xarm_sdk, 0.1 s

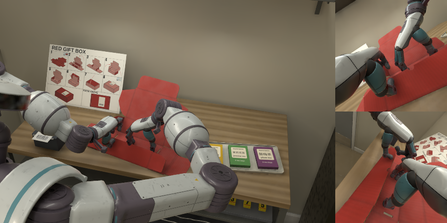R 724 -37 23, 0 1 -100, -5 100 1, 85, tips 21 5 153, 30 110 154, 5 111 155. L 694 74 54, 50 2 -87, -86 -4 -50, 21, tips 22 -30 132, 25 -88 135, 9 -54 93. Base. Camera -255 -677 1057, 72 38 -59, 48 -88 2
right.set_servo_cartesian([724.1, -37.4, 22.6, 179.5, 0.3, -177.4])
right.set_gripper_position(607)
right.move_thumb(21.1, 5.3, 153.3)
right.move_index(29.6, 110.4, 154.4)
right.move_middle(5.5, 111.0, 154.5)
left.set_servo_cartesian([693.7, 73.6, 54.3, -149.9, -0.3, -87.4])
left.set_gripper_position(149)
left.move_thumb(22.5, -29.8, 132.2)
left.move_index(25.1, -87.8, 134.9)
left.move_middle(8.8, -54.4, 93.3)
base.move(0.0, 0.0, 0.0)

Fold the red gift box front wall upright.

right.set_servo_cartesian([723.7, -39.3, 1.7, 180.0, -0.7, -177.3])
right.set_gripper_position(689)
right.move_thumb(22.9, -1.1, 153.5)
right.move_index(29.6, 110.2, 154.5)
right.move_middle(4.7, 122.1, 156.2)
left.set_servo_cartesian([698.5, 74.3, 49.2, -150.1, -0.1, -87.9])
left.set_gripper_position(155)
left.move_thumb(25.5, -28.4, 134.1)
left.move_index(25.1, -88.8, 134.9)
left.move_middle(8.8, -53.7, 93.3)
